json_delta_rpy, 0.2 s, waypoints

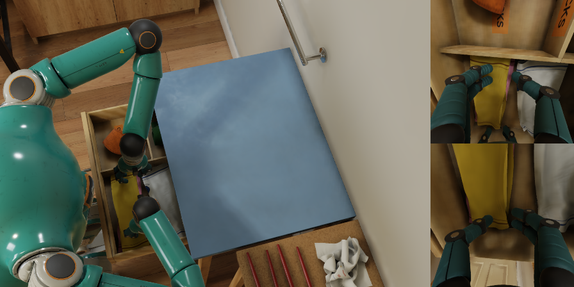R 274 -85 697, -12 0 -99, 99 1 -12, 32, tips 0 -25 145, 12 24 146, -12 24 147. L 279 107 700, -11 0 -99, 99 0 -11, 32, tips 0 25 145, 12 -24 147, -12 -24 147. Base. Camera 324 -467 2180, 15 38 -91, 96 -26 5

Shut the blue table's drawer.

{"right": {"position": {"x": 1.3, "y": 0.2, "z": 5.0}, "rotation": {"roll": -0.1, "pitch": -1.6, "yaw": 0.0}, "thumb": {"thumb_x": 0.0, "thumb_y": -0.8, "thumb_z": -0.5}, "index": {"index_x": 0.0, "index_y": 0.8, "index_z": -0.3}, "middle": {"middle_x": 0.0, "middle_y": 1.0, "middle_z": -0.1}}, "left": {"position": {"x": 1.3, "y": 0.2, "z": 4.0}, "rotation": {"roll": -0.1, "pitch": -1.6, "yaw": 0.0}, "grip": 0.26, "thumb": {"thumb_x": 0.0, "thumb_y": 0.5, "thumb_z": 0.1}, "index": {"index_x": 0.0, "index_y": -0.1, "index_z": -0.1}, "middle": {"middle_x": 0.0, "middle_y": -0.2, "middle_z": 0.6}}}
